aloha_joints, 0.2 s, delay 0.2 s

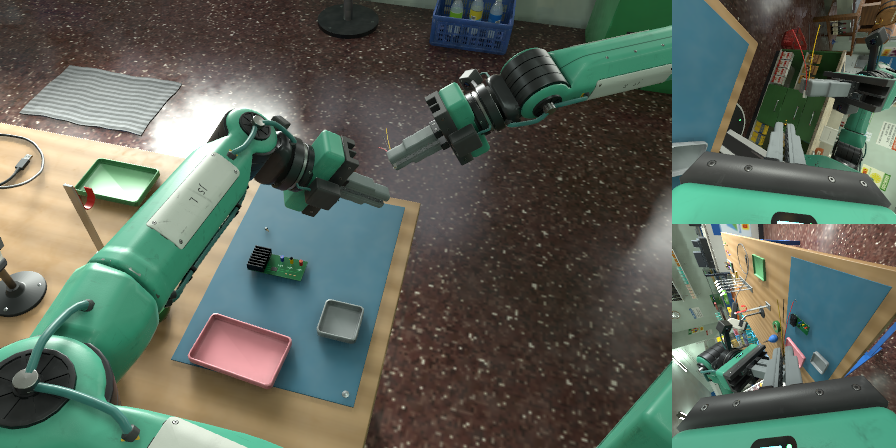R joints 89 53 -90 122 -105 30 -74, 571 -64 178, 42 76 -50, -25 -44 -87, 5. L joints 97 33 -102 92 -27 64 5, 541 4 168, -44 -72 -54, -32 -44 84, 4. Torso joints 594. Camera 167 387 722, 51 -42 -76, -64 -77 0
[1.698, 0.577, -1.774, 1.600, -0.470, 1.114, 0.091, 0.04, 1.557, 0.931, -1.575, 2.129, -1.828, 0.530, -1.294, 0.05, 0.594]

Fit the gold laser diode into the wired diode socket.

[1.659, 0.539, -1.742, 1.579, -0.398, 1.070, 0.071, 0.00, 1.557, 0.931, -1.575, 2.130, -1.829, 0.531, -1.292, 0.00, 0.594]
